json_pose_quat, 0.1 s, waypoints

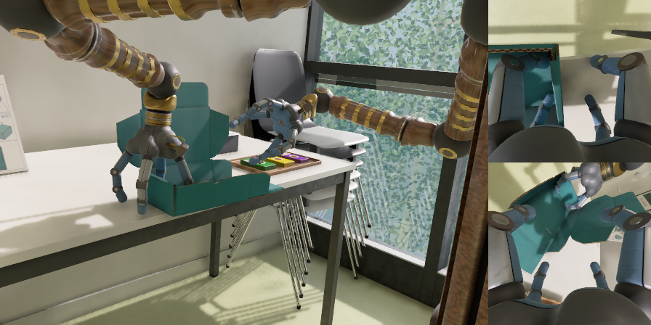R 673 -247 878, 16 92 -36, 96 -6 28, 160, tips 0 -93 179, 85 0 179, 0 87 179, -85 0 179. L 660 114 765, 1 10 -100, -65 76 7, 107, tips 0 65 179, 62 -1 178, 1 -62 179, -64 0 179. Base. Camera -200 715 1128, 66 -71 -24, -72 -69 6
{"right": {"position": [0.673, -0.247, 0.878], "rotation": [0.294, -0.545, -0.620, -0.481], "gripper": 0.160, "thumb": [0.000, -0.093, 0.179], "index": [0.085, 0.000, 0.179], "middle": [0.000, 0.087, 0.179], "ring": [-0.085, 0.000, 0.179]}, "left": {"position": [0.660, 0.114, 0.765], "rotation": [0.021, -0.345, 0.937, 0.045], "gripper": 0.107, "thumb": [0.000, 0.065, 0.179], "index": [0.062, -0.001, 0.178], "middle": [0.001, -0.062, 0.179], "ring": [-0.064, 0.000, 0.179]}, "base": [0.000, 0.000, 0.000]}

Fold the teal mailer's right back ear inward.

{"right": {"position": [0.676, -0.255, 0.864], "rotation": [0.252, -0.548, -0.665, -0.441], "gripper": 0.130, "thumb": [0.000, -0.078, 0.179], "index": [0.066, 0.000, 0.179], "middle": [0.000, 0.069, 0.179], "ring": [-0.066, 0.000, 0.179]}, "left": {"position": [0.659, 0.117, 0.753], "rotation": [0.025, -0.345, 0.936, 0.056], "gripper": 0.119, "index": [0.071, -0.002, 0.180], "middle": [0.001, -0.073, 0.181], "ring": [-0.065, 0.000, 0.179]}, "base": [0.000, 0.000, 0.001]}
